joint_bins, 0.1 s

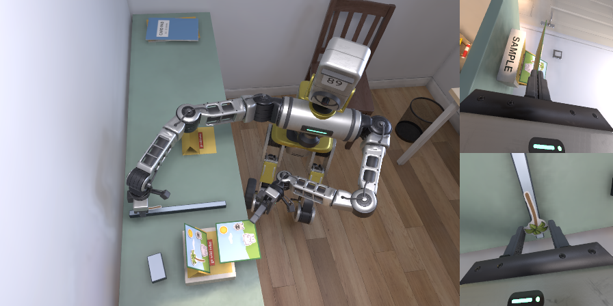R joints 106 62 -111 52 -85 86 -122, 490 -573 64, 4 -10 -99, 94 35 0, 48. L joints 79 -2 -108 103 -17 -83 14, 459 -167 100, 90 -43 0, 0 0 100, 0. Torso joints 305. Base. Camera 892 -221 1142, -55 -7 -83, -21 98 6

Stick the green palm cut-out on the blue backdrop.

138 134 128 148 125 137 141 98 128 128 128 128 128 128 128 0 128 128 128 128
